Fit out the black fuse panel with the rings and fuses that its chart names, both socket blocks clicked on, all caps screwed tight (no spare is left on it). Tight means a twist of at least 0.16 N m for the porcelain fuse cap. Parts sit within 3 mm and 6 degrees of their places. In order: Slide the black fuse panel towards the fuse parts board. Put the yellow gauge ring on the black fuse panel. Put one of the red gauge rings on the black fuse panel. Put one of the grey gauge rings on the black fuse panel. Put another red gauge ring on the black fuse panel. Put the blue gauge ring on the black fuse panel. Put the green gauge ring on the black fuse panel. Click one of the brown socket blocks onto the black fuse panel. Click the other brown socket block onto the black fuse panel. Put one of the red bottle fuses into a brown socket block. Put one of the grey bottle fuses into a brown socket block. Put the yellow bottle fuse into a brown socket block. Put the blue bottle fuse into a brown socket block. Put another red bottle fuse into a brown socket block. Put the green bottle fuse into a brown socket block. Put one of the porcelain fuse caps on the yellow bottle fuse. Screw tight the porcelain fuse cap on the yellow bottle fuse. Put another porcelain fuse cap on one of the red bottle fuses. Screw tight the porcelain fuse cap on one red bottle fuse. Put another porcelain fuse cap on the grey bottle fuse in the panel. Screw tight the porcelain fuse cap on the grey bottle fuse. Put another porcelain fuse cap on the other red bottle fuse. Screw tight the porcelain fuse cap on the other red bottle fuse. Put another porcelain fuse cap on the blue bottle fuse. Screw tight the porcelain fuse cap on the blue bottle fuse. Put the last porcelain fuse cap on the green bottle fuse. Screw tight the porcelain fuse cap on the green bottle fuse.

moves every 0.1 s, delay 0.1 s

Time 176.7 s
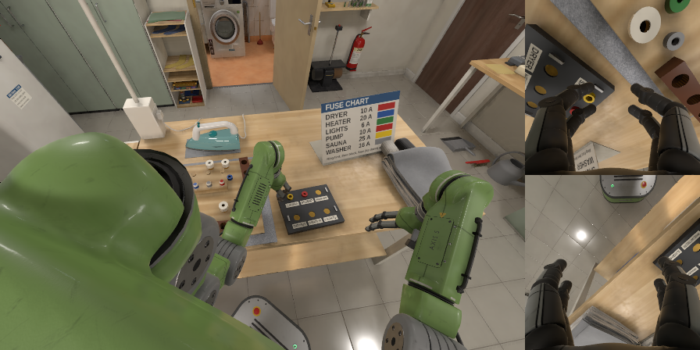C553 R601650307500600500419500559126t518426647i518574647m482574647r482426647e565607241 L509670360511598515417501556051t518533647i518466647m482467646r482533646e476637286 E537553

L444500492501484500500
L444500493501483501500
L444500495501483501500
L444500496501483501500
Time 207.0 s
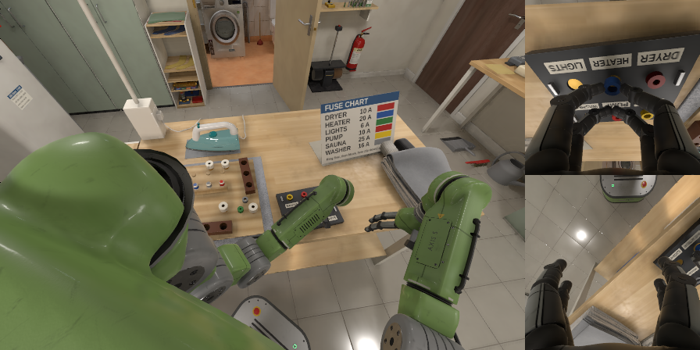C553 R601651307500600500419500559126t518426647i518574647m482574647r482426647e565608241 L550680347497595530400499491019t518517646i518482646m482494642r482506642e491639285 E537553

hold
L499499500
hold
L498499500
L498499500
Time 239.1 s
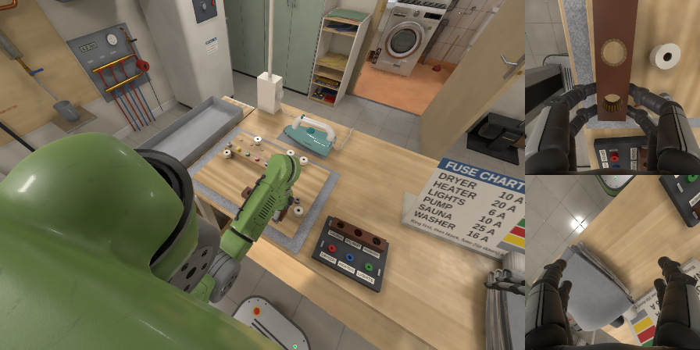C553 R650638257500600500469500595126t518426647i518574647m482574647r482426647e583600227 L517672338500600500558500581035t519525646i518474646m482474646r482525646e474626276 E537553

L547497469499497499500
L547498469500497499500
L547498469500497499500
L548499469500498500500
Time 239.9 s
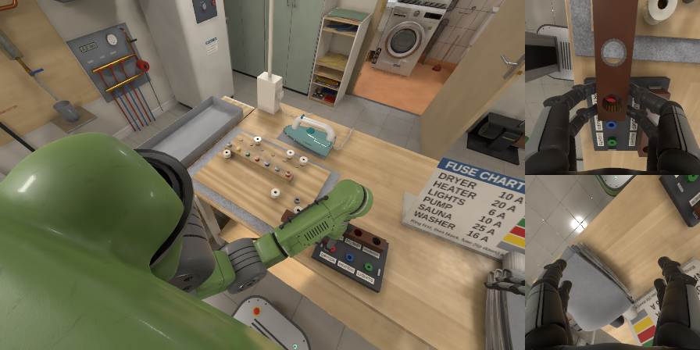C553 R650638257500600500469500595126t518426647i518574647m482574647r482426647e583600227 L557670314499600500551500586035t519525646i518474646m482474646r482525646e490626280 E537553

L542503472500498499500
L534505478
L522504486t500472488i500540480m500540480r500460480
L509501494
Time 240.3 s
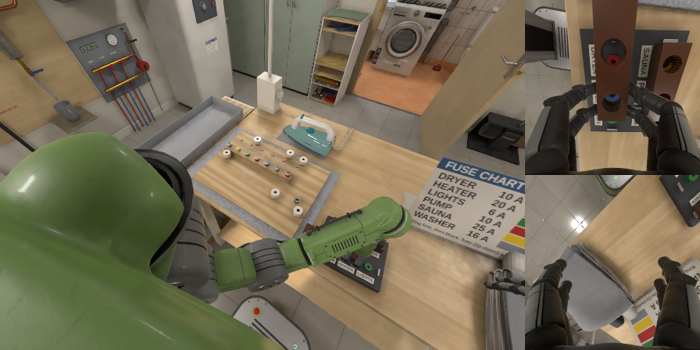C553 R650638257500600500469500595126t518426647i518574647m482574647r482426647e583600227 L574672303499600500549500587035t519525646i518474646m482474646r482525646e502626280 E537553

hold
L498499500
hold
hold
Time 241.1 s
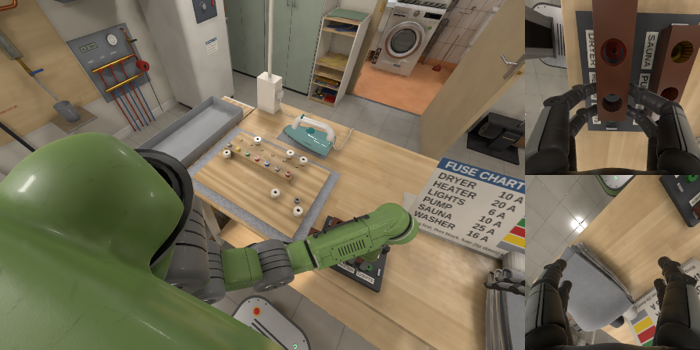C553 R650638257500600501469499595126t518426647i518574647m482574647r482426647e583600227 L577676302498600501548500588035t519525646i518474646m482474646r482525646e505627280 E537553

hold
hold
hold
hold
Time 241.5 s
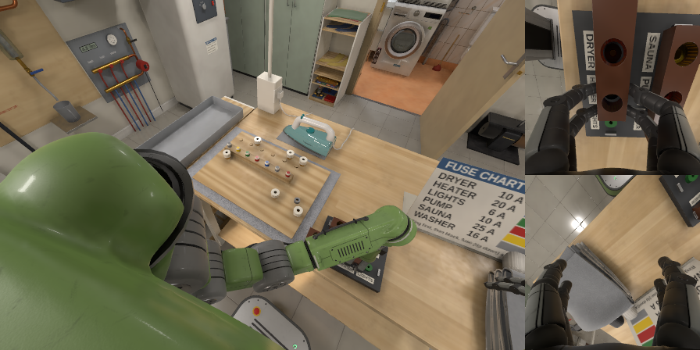C553 R650638257500600501469499595126t518426647i518574647m482574647r482426647e583600227 L577678302497600501548500588035t519525646i518474646m482474646r482525646e505627280 E537553

hold
L498499500499500501500
L498500500
L498501500r500461481
L498502499
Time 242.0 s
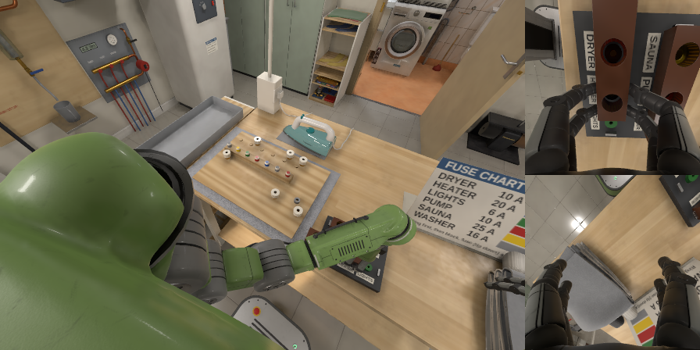C553 R650638257500600501469499595126t518426647i518574647m482574647r482426647e583600227 L577678302497600500548501588035t519525646i518474646m482474646r482525646e505627280 E537553

L498502499
L499503499
L499502500
L499501500
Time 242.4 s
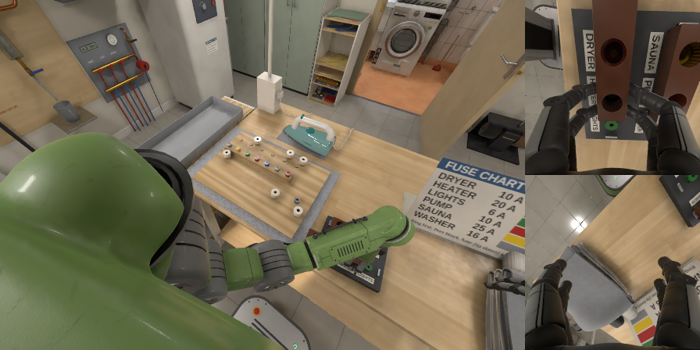C553 R650638257500600501469499595126t518426647i518574647m482574647r482426647e583600227 L577680302497600500548501588035t519525646i518474646m482474646r482525646e505627280 E537553

hold
hold
hold
L498497500
L499495500
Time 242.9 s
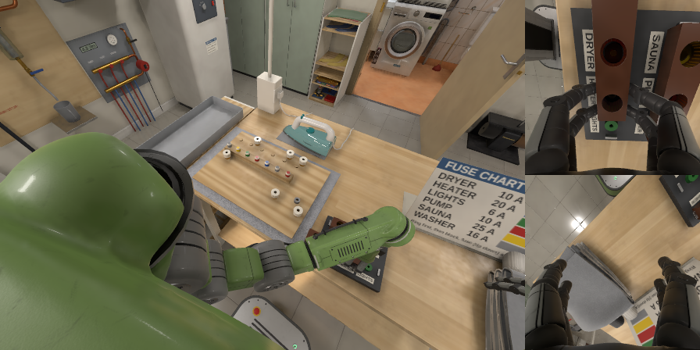C553 R650638257500600501469499595126t518426647i518574647m482574647r482426647e583600227 L577680302496600500548501588035t519525646i518474646m482474646r482525646e505627280 E537553

hold
L499498499
L498501499
L499502499
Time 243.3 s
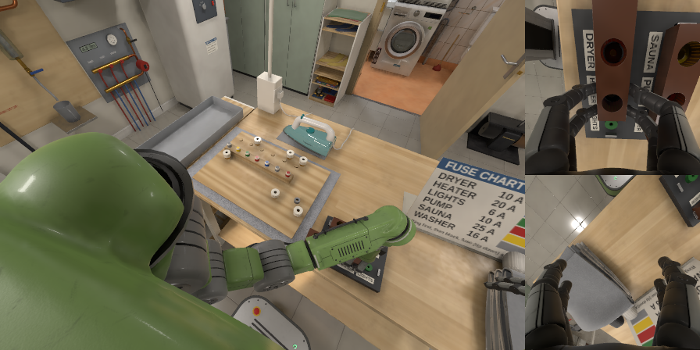C553 R650638257500600500469499595126t518426647i518574647m482574647r482426647e583600227 L577679302497600500548501588035t519525646i518474646m482474646r482525646e505627280 E537553

L499502500
hold
hold
L498499500
hold
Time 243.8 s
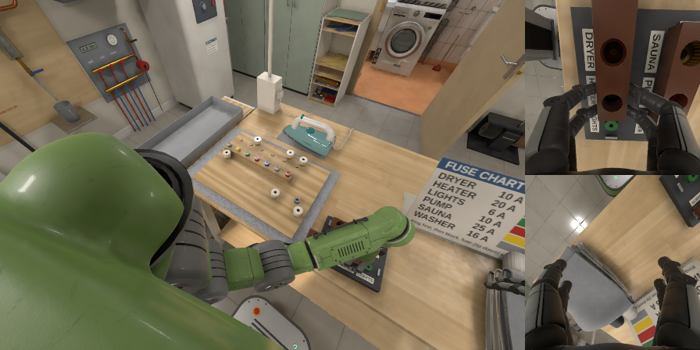C553 R650638257500600501469499595126t518426647i518574647m482574647r482426647e583600227 L577680302496600501548501588035t519525646i518474646m482474646r482525646e505627281 E537553

L499497500
L499495500
hold
L499498499
L499501499
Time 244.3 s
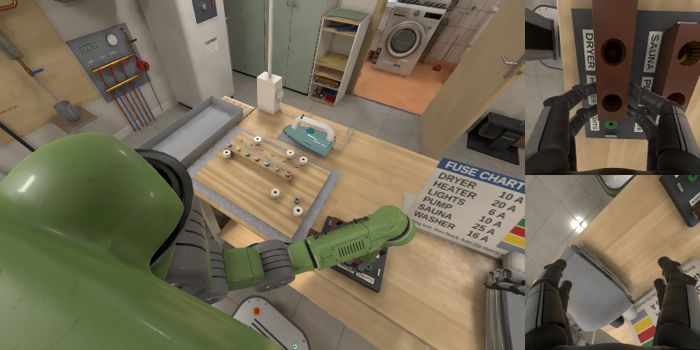C553 R650638257500600500469499595126t518426647i518574647m482574647r482426647e583600227 L577679302497600500548501588035t519525646i518474646m482474646r482525646e505627280 E537553

L499502499
hold
L498500500
hold
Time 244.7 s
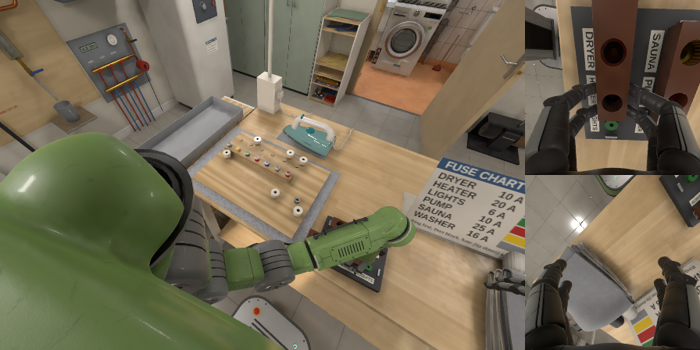C553 R650638257500600501469499595126t518426647i518574647m482574647r482426647e583600227 L577680302497600500548501588035t519525646i518474646m482474646r482525646e505627280 E537553

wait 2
L499497500
L499495500
hold
L499499499
L499501499
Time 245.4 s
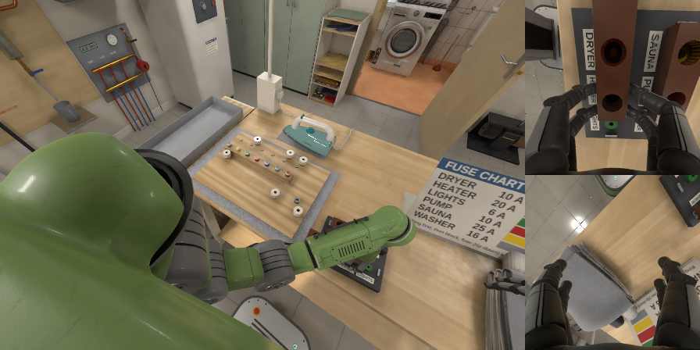C553 R650638257500600500469499595126t518426647i518574647m482574647r482426647e583600227 L577679302497600500548501588035t519525646i518474646m482474646r482525646e505627280 E537553

L499502499
L499501500t499472488i501540479r501461482
hold
hold
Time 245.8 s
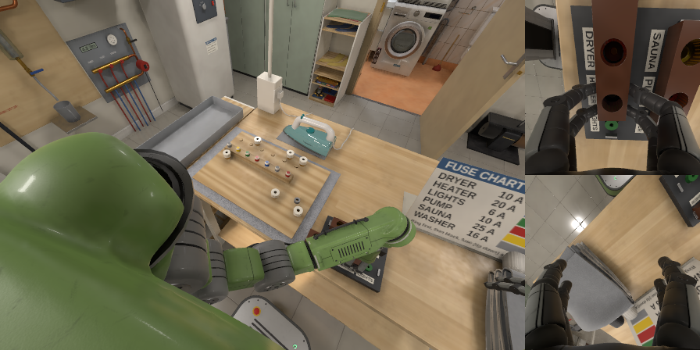C553 R650638257500600501469499595126t518426647i518574647m482574647r482426647e583600227 L577680301497600500548501588035t519525646i518474646m482474646r482525646e505627280 E537553

L499497500
L499495500
hold
hold
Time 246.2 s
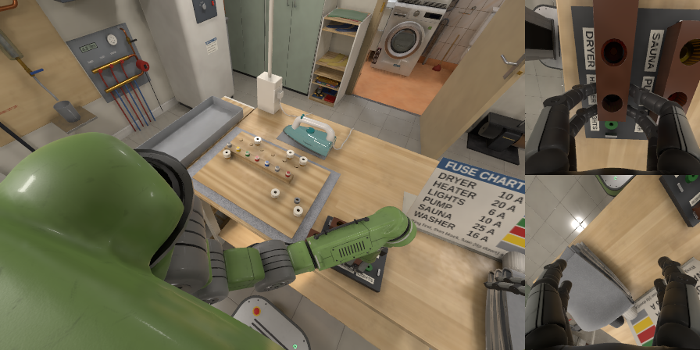C553 R650638257500600501469499595126t518426647i518574647m482574647r482426647e583600227 L577679301497600500548501588035t518525646i518474646m482474646r482525646e505627280 E537553

L499501499
L499502499
hold
L499500500
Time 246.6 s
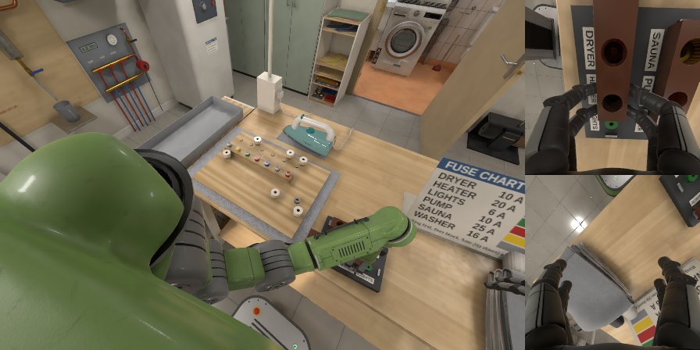C553 R650638257500600501469499595126t518426647i518574647m482574647r482426647e583600227 L577680301497600500548501588035t518525646i518474646m482474646r482525646e505627280 E537553

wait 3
L498499500
L498498500
L499496500
L499495500
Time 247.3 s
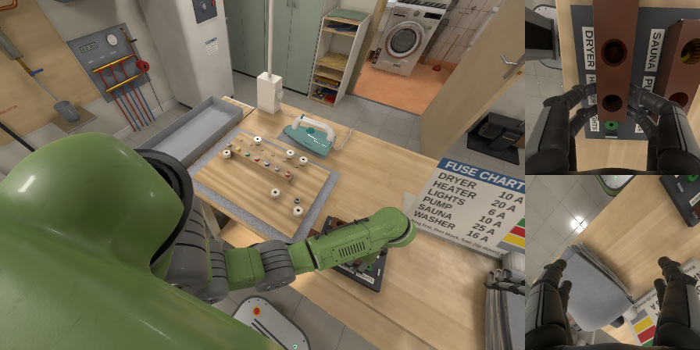C553 R650638257500600501469499595126t518426647i518574647m482574647r482426647e583600227 L577680301496600500548501588035t518525646i518474646m482474646r482525646e505627280 E537553

L499497499
L499500499
L499502499
L499502500
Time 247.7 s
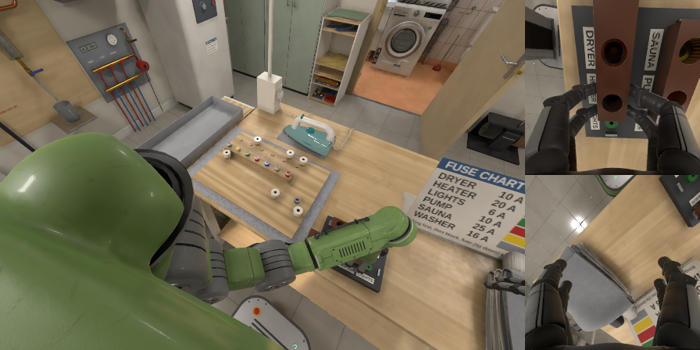C553 R650638257500600501469499595126t518426647i518574647m482574647r482426647e583600227 L577679301497600500548501588035t518525646i518474646m482474646r482525646e506627280 E537553

hold
hold
hold
L499498500
L499496500
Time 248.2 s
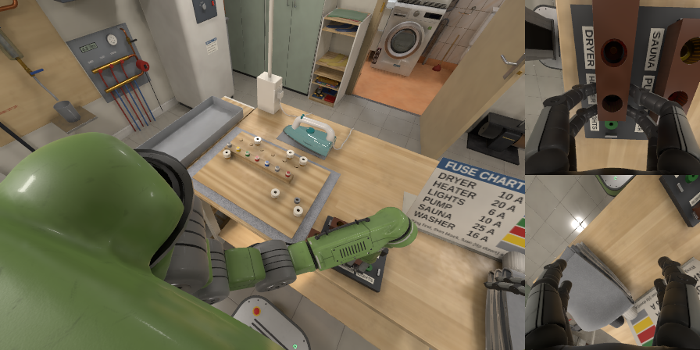C553 R650638257500600501469499595126t518426647i518574647m482574647r482426647e583600227 L578680301496600501548501588035t518525646i518474645m482474646r482525646e506627281 E537553

hold
hold
L499501499
L499502499
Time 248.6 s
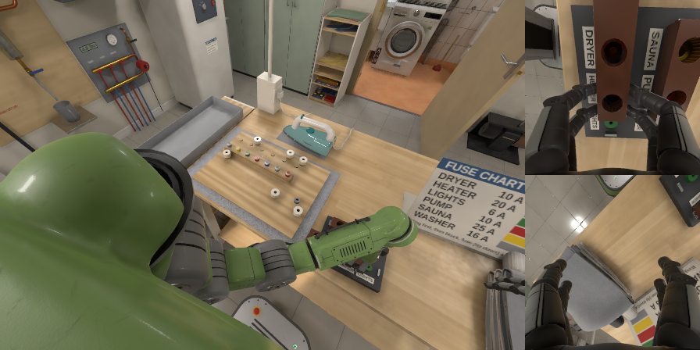C553 R650638257500600500469499595126t518426647i518574647m482574647r482426647e583600227 L578679301497600500548501588035t518525646i518474646m482474646r482525646e506627280 E537553

hold
hold
Li500541478r500460481
L498498500
L498493500
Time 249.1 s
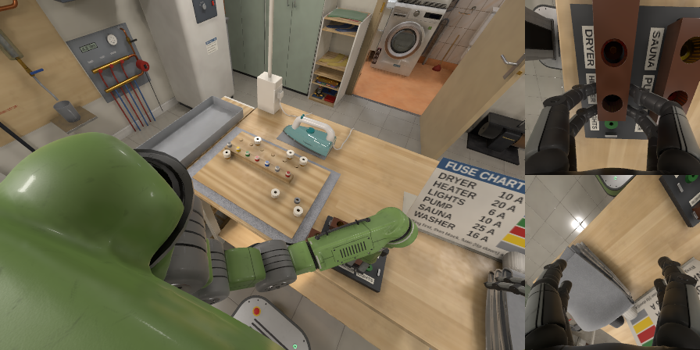C553 R650638257500600501469499595126t518426647i518574647m482574647r482426647e583600227 L578680301496600501548501588035t518525646i518474645m482474646r482525646e506627280 E537553

L499488500
L499483500
L498485500
hold
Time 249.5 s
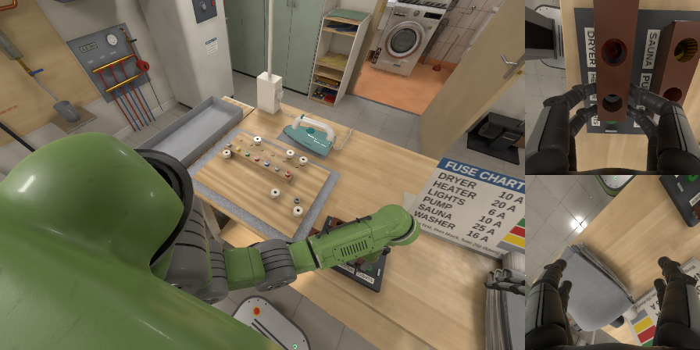C553 R650638257500600500469499595126t518426647i518574647m482574647r482426647e583600227 L578676301497600500548501588035t518526646i518474646m482474646r482525646e506626280 E537553

hold
L499499499
hold
L503499497
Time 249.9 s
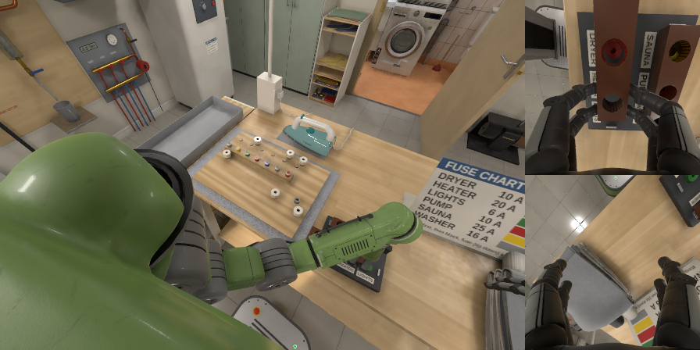C553 R650638257500600501469499595126t518426647i518574647m482574647r482426647e583600227 L578674301497600500548501588035t518526646i518474646m482474646r482525646e506625281 E537553

L510499493
L519500488
L527500485501499499500
L525503485
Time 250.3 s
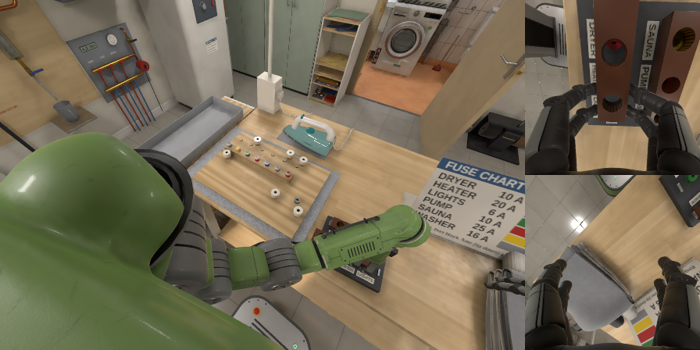C553 R650638257500600500469500595126t518426647i518574647m482574647r482426647e583600227 L582674299497600500548501588035t518526646i518474646m482474646r482525646e510624280 E537553

L518506489
L509507493
hold
hold
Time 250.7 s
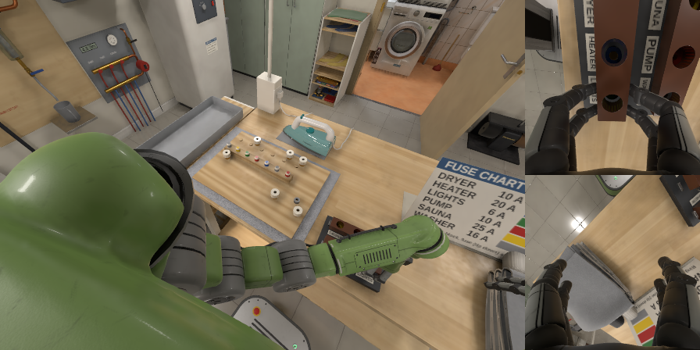C553 R649639257500600501469499595126t518426647i518574647m482574647r482426647e582600227 L590677294497600501547501588035t518525646i518474646m482474646r482525646e516623279 E537553

hold
hold
L499499500
hold
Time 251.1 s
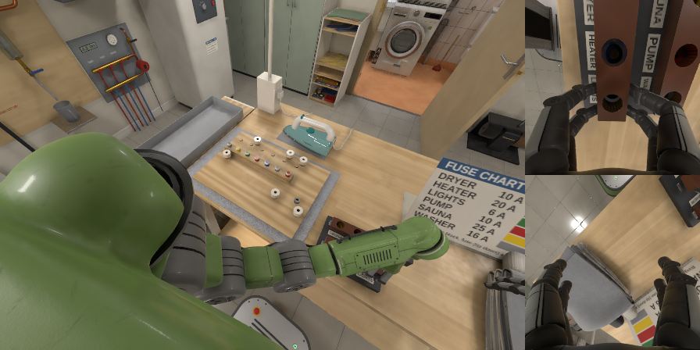C553 R649638257500600500469499595126t518426647i518574647m482574647r482426647e583600227 L591677294498600501547500588035t518525646i518474646m482474646r482525646e517623279 E537553

L499500500
Lt501471487i499541478m499541480r499461482
L498499500
hold
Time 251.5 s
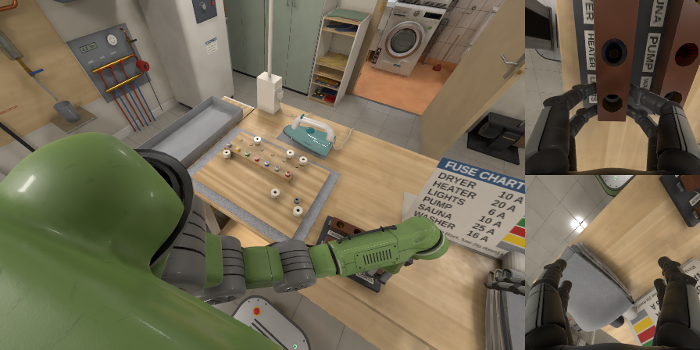C553 R649638257500600501469499595126t518426647i518574647m482574647r482426647e582600227 L591677294498600501547500588035t518525646i518474646m482474646r482525646e516623279 E537553

hold
L498500500
L498501500500501499500
L498502500
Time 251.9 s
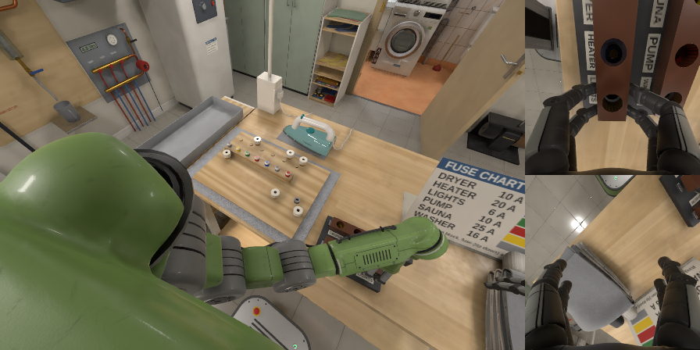C553 R649638257500600501469499595126t518426647i518574647m482574647r482426647e583600227 L590678294498600501547500588035t519525646i518474646m482474646r482526646e516623279 E537553

L499502500
L499501500
L499501500
L498502500
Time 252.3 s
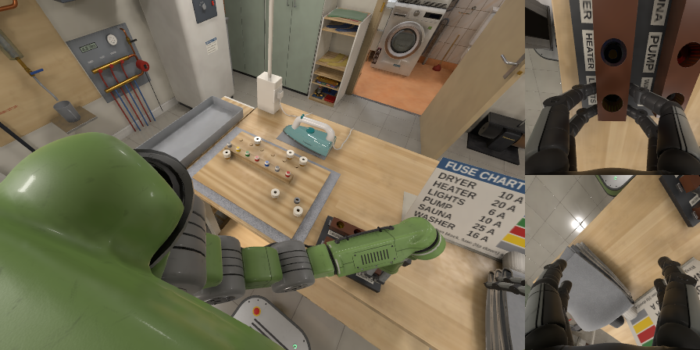C553 R649638257500600501469499595126t518426647i518574647m482574647r482426647e583600227 L591679294499600501548500588035t519525646i518474646m482474646r482526646e516624279 E537553

L498502500
L498501500
hold
hold
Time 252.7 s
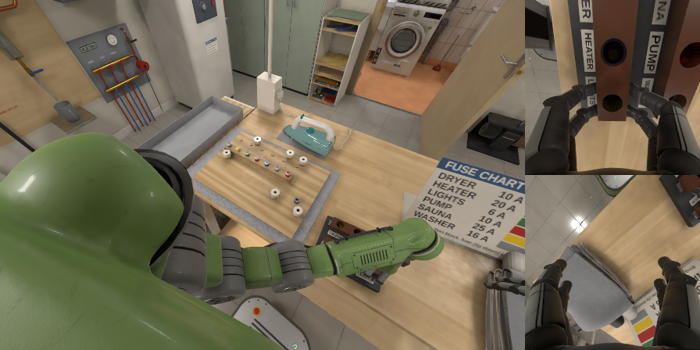C553 R649638257500600501469499595126t518426647i518574647m482574647r482426647e582600227 L590680294499600501548500588035t519525646i518474646m482474646r482526646e515624279 E537553

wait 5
L498500499t500485495i500523492m500522493r500479494
L498501499t500501500i500501500m500501500r500499500
L498501500i500499500m500499500r500501500
Lt500501500i500499500m500499500r500501500
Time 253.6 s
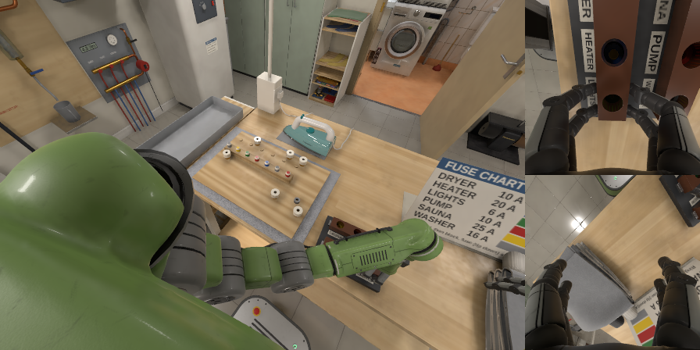C553 R649638257500600501469499595126t518426647i518574647m482574647r482426647e582600227 L590681294499600501548500588039t519527646i518473646m482473646r482527647e515624279 E537553

Lt500501500i500499500m500499500r500501500
Lt500502500i500498500m500498500r500502500
Lt500507500i500493500m500492500r500508500
L497499500i500493500r500507500
L489499504500500499500m500495500
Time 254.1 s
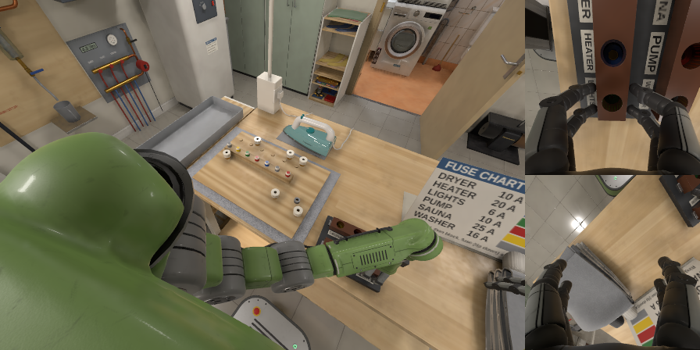C553 R649638257500600501469499595126t518426647i518574647m482574647r482426647e583600227 L590681294498600501548500588049t519533646i518468646m482467646r482533647e515624279 E537553

L481498509
L475498513
L473498515
L474499513499500500500
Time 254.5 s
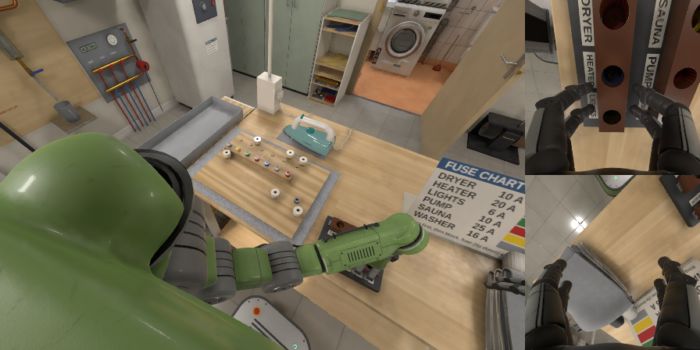C553 R649638257500600501469499595126t518426647i518574647m482574647r482426647e583600227 L583680298500600501548499588055t519535646i518464646m482465646r482535647e510627280 E537553

L478499511
L487499507
L495500503500500500500
hold
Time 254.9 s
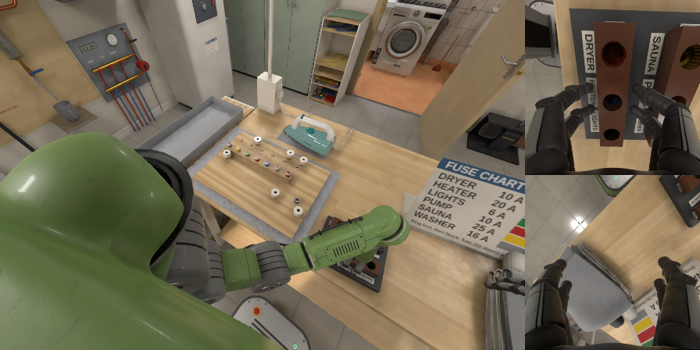C553 R650638257500600501469499595126t518426647i518574647m482574647r482426647e583600227 L576680302500600500548500588055t519535646i518464646m482465646r482535647e503629280 E537553

hold
L498500499t499498500i500502500m500502500r500497500
L498501499t499493500i500508500m500508500r500492500
Lt500489500i500511500m500512500r500488500
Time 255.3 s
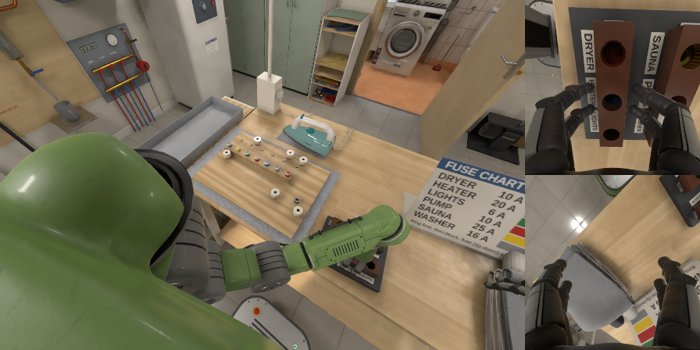C553 R650638257500600501469499595126t518426647i518574647m482574647r482426647e583600227 L576680302500600500548500588053t519534646i518465646m482465646r482534647e503629280 E537553

Lt500499500i500501500m500501500r500499500
Lt500492498i500512497m500512497r500487497
Lt500481494i500528490m500528490r500472489
Lt500470488i500541480m500542480r500458479
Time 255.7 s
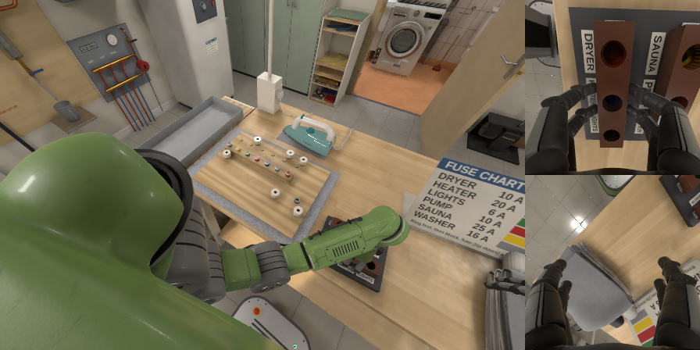C553 R650638257500600501469499595126t518426647i518574647m482574647r482426647e583600227 L576680302500600500548500588038t518527646i518473646m482473646r482527646e503629280 E537553

Lt500471487i500541479m500541479r500458478
Li500541480
Lr500459479
Lt500472488
hold
L499499500
L499502500
L499506500
L498508499
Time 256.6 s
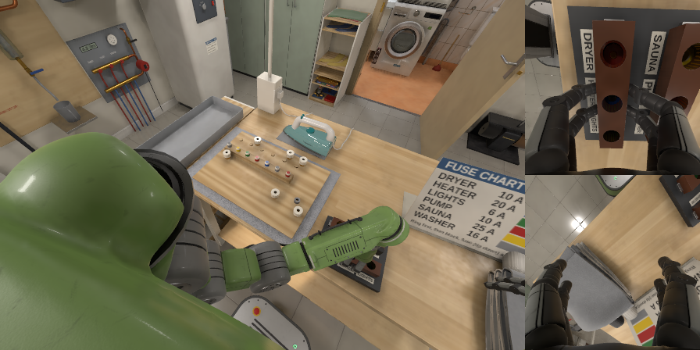C553 R650638257500600501469499595126t518426647i518574647m482574647r482426647e583600227 L576681302500600500548500588035t518525645i518474645m482474645r482525646e503629280 E537553

L498511499
L498512500
L498513500
L498513500
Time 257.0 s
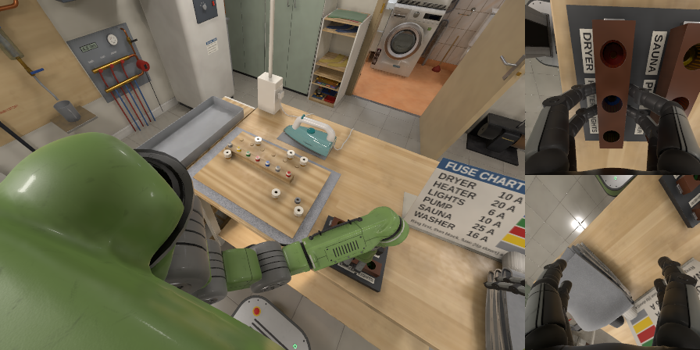C553 R650638258500600501469499595126t518426647i518574647m482574647r482426647e584601228 L577681303501600500548500588035t518525645i518474645m482474645r482525645e504630281 E537553

hold
L498508500
L498504500
L498500499
L498497499
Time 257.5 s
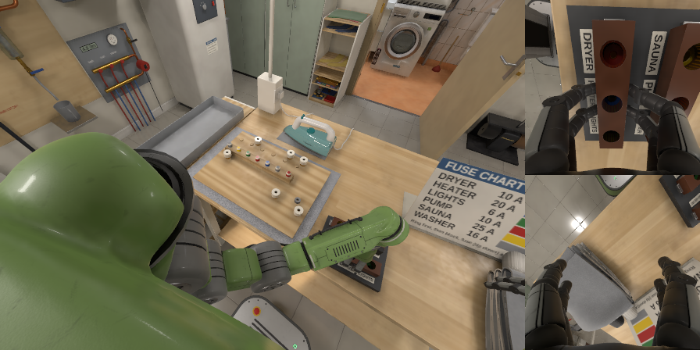C553 R650638258500600501469499595126t518426647i518574647m482574647r482426647e584601228 L577681303500600500548500588035t518525645i518474645m482474645r482525645e504629281 E537553

L498496499
L498494499
hold
hold
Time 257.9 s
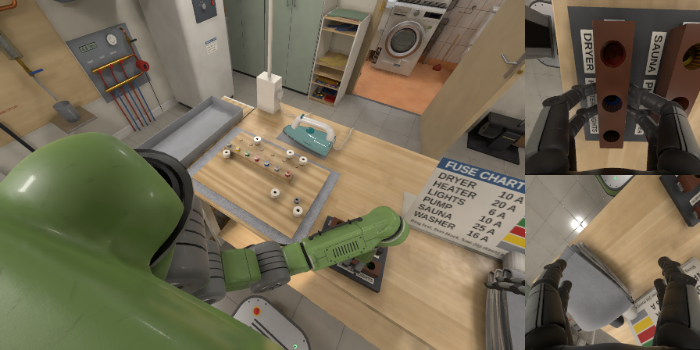C553 R649638257500600500469500595126t518426647i518574647m482574647r482426647e582600227 L576681302500600500548500588035t518525645i518474645m482474645r482525646e502629280 E537553

L499496500t500478492i500532487m500532487r500468486
L499497500t500492498i500512497m500512497r500488497
Lt500501500i500500501m500500501r500501500
Lt500501500i500499500m500499500r500501500
Lt500501499i500499499m500499499r500501499
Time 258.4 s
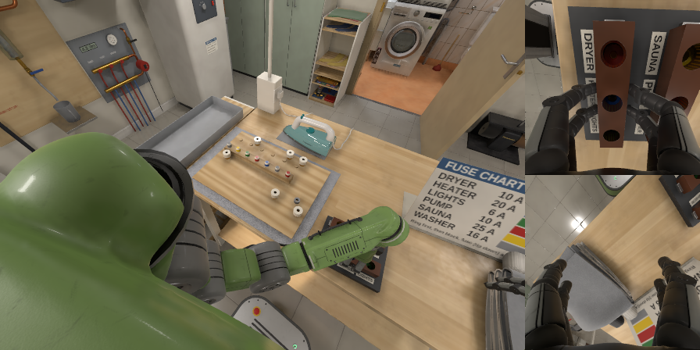C553 R649638257500600501469499595126t518426647i518574647m482574647r482426647e583600227 L576681302500600500548500588038t518527646i518473646m482473646r482527646e503629280 E537553

Lt500501499i500498499m500499499r500501499
Lt500505500i500495500m500495500r500506500
L498498499t500507501i500493500m500492500r500507500
L498489499i500495501m500494501r500506501
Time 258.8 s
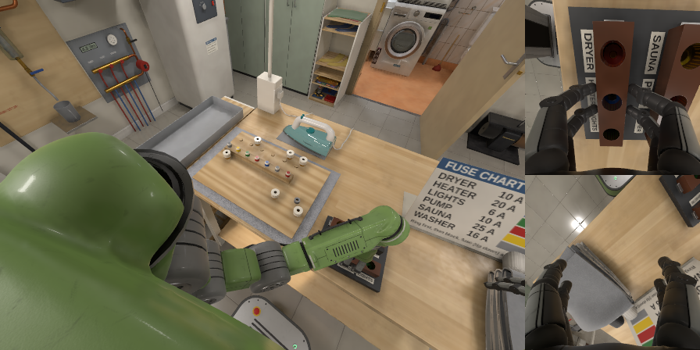C553 R650638257500600501469499595126t518426647i518574647m482574647r482426647e583600227 L576680302500600500548500588044t518529645i518470646m482470646r482530646e503629280 E537553

L497479502t500503501
L492470513500499500500
L485468526500498500500t500501500
L479474539500496500500
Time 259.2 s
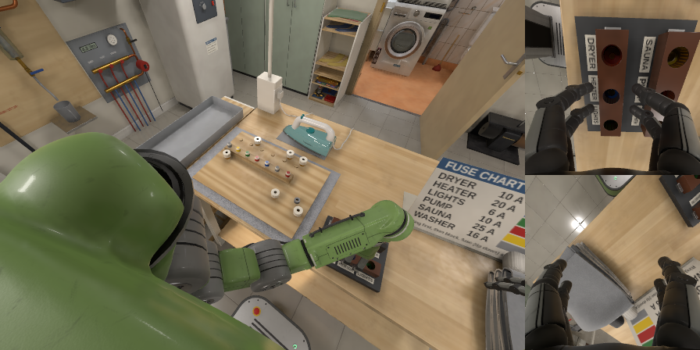C553 R650638257500600501469499595126t518426647i518574647m482574647r482426647e583600227 L575673304500600500548500588055t518535646i518465647m482464647r482535647e503627281 E537553

L475485547500496501500
Re501501501 L473494550500495501500e493491516
L473497551500495500500
L474499550500495500500
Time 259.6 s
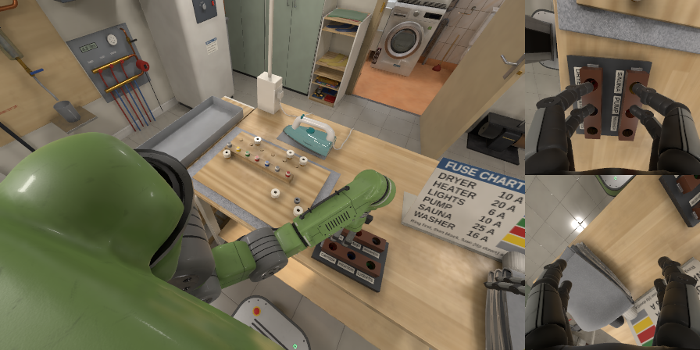C553 R650639257500600500469499595126t518426647i518574647m482574647r482426647e583601227 L566666321500600500543500590055t518536646i518465647m482464647r482536647e500623287 E537553

L473499550501496500500
L474499550501496501500
L473500550501495501500
L473499550501495500500
